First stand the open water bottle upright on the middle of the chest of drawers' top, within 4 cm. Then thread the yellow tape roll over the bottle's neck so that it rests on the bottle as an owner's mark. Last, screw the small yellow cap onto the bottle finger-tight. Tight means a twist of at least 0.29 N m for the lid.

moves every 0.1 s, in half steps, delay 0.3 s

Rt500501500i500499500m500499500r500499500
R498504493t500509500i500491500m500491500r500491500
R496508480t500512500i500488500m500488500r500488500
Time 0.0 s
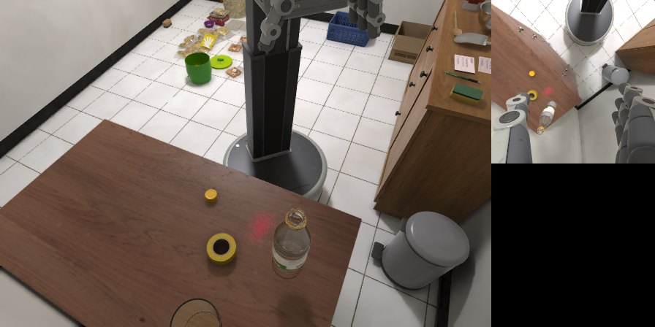C551 R525560369500600500595500530152t500408676i530590678m500590678r470590678e525465464

R493518459496500499500t500511499i500489499m500489499r500489499
R488528437494500498500t500508499i500496499m500496499r500496499
R484536420494500498500i500496500m500496500r500496500
R482540411493500499500t500499501
R483542406491500498500t500510503i500491501m500491501r500491501
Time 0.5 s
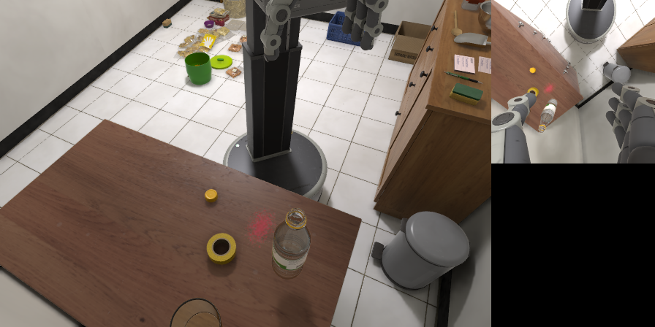C551 R524563363501600498595500530133t500420676i530577678m500577678r470577678e524466460

R484540408491500498500t500502500i500499500m500499500r500499500
R483542409491500498500t500510501i500495501m500495501r500495501
R481542408491500498500t500498498i500503499m500503499r500503499
R481544408491500498500
R483546409491500498500
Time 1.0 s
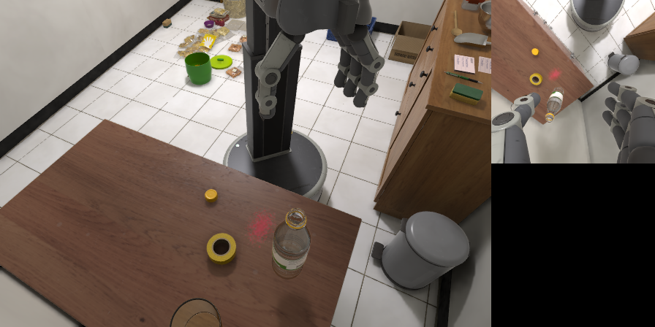C551 R519575336503600493595500530121t500427677i530571679m500571679r470571679e519480436

R483550412490500497500i500501500m500501500r500501500
R483554415488500498500
R485558425
R489564436493500499500
R494558455
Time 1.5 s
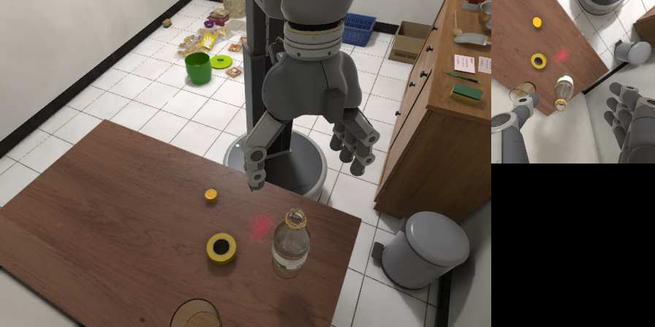C551 R515587313505599487595499530125t500425676i530574678m500574678r470574678e516496421

R497542479
R500522497
hold
R500500500
hold
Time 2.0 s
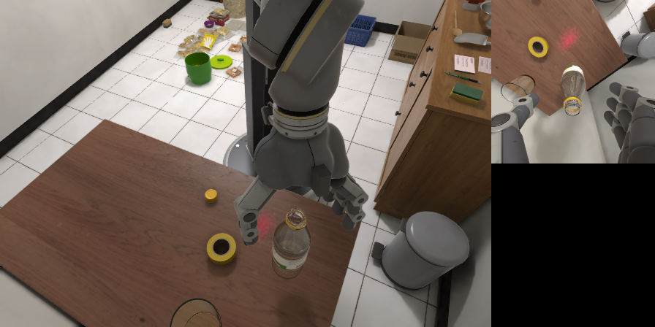C551 R512601301505599484595500530125t500425676i530574678m500574678r470574678e515514409

Rt500501500i500499500m500499500r500499500
R502502501t500510500i500491500m500491500r500491500
R502508501t500512500i500488500m500488500r500488500
R500516500i500488500m500488500r500488500
R498526499t500506500i500488500m500488500r500488500
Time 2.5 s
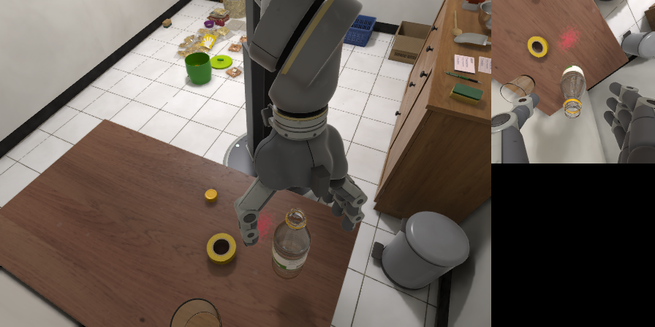C551 R512601301505598483595500530124t500426676i530573678m500573678r470573678e515514410

R498538499t500504500i500495500m500495500r500495500
R500546500t500505500i500495500m500495500r500495500
R501544498t500508500i500496500m500496500r500496500
R502538501t500501500i500497500m500497500r500497500
R502528501t500511500i500491500m500491500r500491500
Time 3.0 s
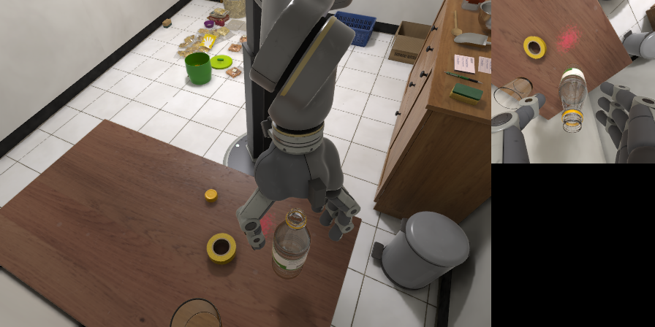C551 R512609301505598483595500530097t500437676i530557678m500557678r470557678e515516409

R500516500500500500500t500503500i500499500m500499500r500499500
R500508500t500503500
hold
Ri500501500m500501500r500501500
hold
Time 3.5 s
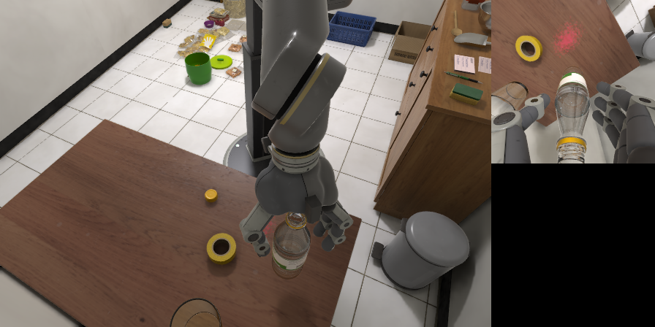C551 R512617301505598483595500530082t500445676i530551678m500551678r470551678e514520407

Ri500499500m500499500r500499500
Rt500505500i500495500m500495500r500495500
hold
Ri500495500m500495500r500495500
Rt500505500i500495500m500495500r500495500
Rt500505500i500495500m500495500r500495500
Rt500505500i500495500m500495500r500495500
Rt500505500i500495500m500495500r500495500
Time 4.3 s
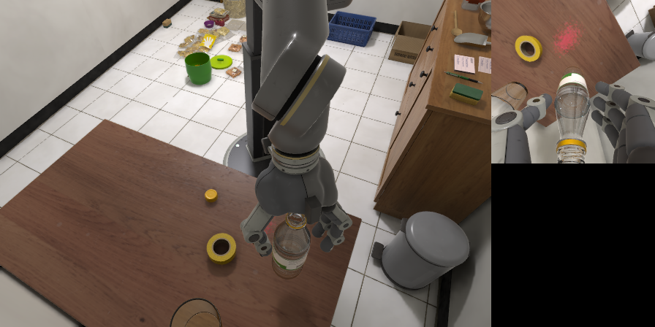C551 R512617301505598483595500530075t500449676i530547678m500547678r470547678e514520407

Rt500505500i500495500m500495500r500495500
Rt500505500i500495500m500495500r500495500
Rt500505500i500495500m500495500r500495500
Rt500500499i500495500m500499500r500495500
Ri500495500r500495500
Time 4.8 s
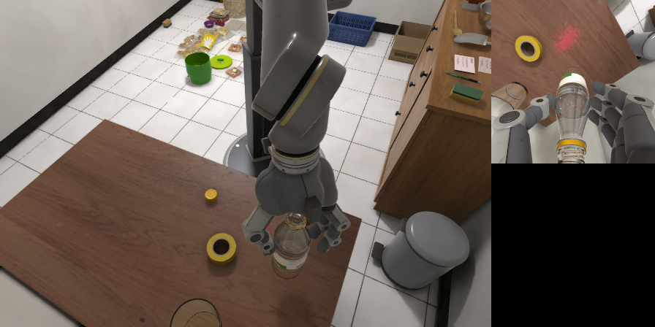C551 R512617301505598483595500530061t500456676i530540678m500540678r470540678e514520407

Ri500495500r500495500
Ri500495500r500495500
Ri500495500r500495500
Ri500495500r500495500
Ri500495500r500495500
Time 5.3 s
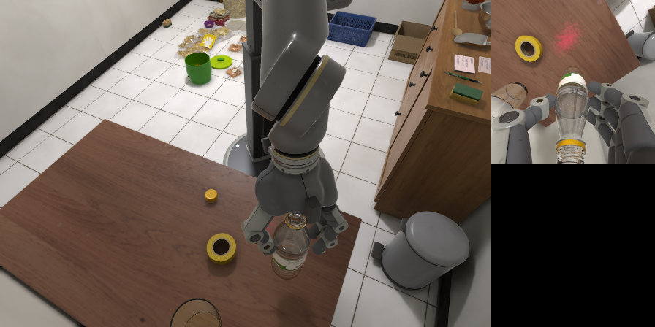C551 R512617301505598483595500530060t500455676i530532678m500539678r470532678e514520407

Ri500495500r500495500
Ri500495500r500495500
Rt500500501i500500499r500495500
Ri500501500r500495500
Rt500503500i500498500m500499500r500499500
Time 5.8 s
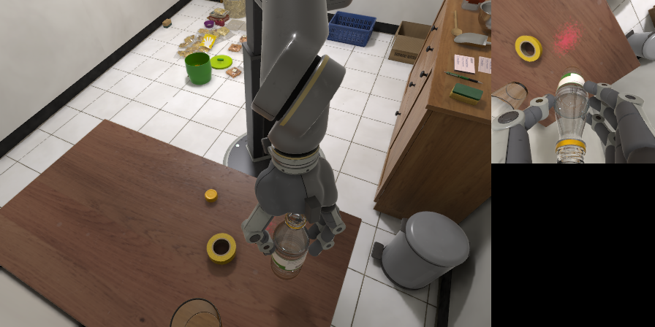C551 R512617301505598483595500530061t500455676i530526678m500539678r470526678e514520407

Rt500508499i500495499m500496499r500498499
Rt500513498i500493498m500494499r500496498
Rt500513498m500494499r500495498
Rt500513498i500493498m500495499r500493498
Ri500492498m500495499
